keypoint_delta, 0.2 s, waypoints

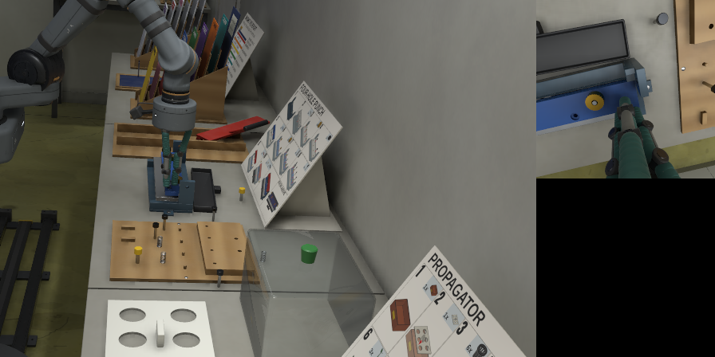R -160 678 1717, 0 100 0, 64 0 -77, 10. Base. Camera 742, 4 35 93, 99 -12 0

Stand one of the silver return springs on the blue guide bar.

R500500500490500511509500488
